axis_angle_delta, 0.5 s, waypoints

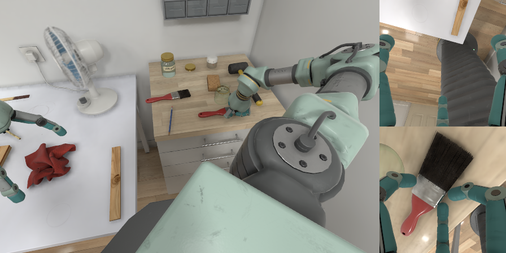R 251 -676 15, 20 -20 -96, -67 68 -29, 40, tips 0 -50 142, 15 9 132, -15 9 132. L 451 -41 306, 0 0 -100, 0 -100 0, 142, tips 0 82 147, 71 -41 147, -71 -41 147. Camera 69 -68 629, 37 -54 -76, -82 -57 0

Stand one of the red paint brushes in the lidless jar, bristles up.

right position: -0.1 -0.1 0.0; rotation: 0.09 -0.97 -0.24 0.1; gripper: 4.5; thumb: 0.0 -0.7 0.1; index: 0.0 0.0 0.0; middle: -0.1 0.0 0.0
left rotation: -0.68 -0.73 0.00 0.1
